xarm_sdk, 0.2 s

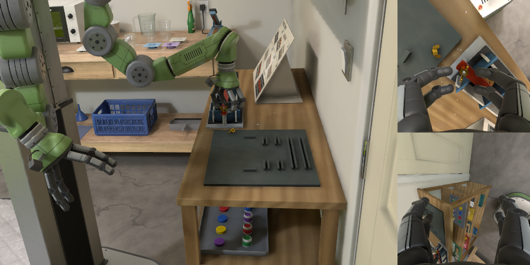R 335 -312 129, 56 22 -80, -73 -32 -60, 126, tips 18 -74 147, 18 74 147, -18 74 147, -18 -74 147. L 442 357 63, 0 -1 -100, -86 50 0, 36, tips 18 26 131, 18 -26 131, -18 -26 131, -18 26 131. Base. Camera 937 -977 640, -38 82 -42, 92 39 -6
right.set_servo_cartesian([334.8, -312.4, 128.7, -143.1, -1.2, -67.2])
right.set_gripper_position(850)
right.move_thumb(18.4, -73.8, 146.7)
right.move_index(18.4, 73.7, 146.7)
right.move_middle(-18.4, 73.7, 146.7)
right.move_ring(-18.4, -73.6, 146.7)
left.set_servo_cartesian([441.7, 356.6, 63.1, -179.8, -0.4, -120.2])
left.set_gripper_position(245)
left.move_thumb(18.0, 25.8, 130.8)
left.move_index(18.4, -26.5, 130.7)
left.move_middle(-18.4, -25.7, 130.6)
left.move_ring(-18.4, 25.9, 130.8)
base.move(0.0, 0.0, 0.0)

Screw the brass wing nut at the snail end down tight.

right.move_index(18.4, 73.6, 146.7)
left.set_servo_cartesian([433.8, 359.4, 63.4, -179.9, -0.4, -92.7])
left.move_thumb(18.1, 25.8, 130.9)
left.move_middle(-18.4, -25.4, 130.9)
left.move_ring(-18.4, 26.1, 130.9)
base.move(0.1, 0.0, 0.0)
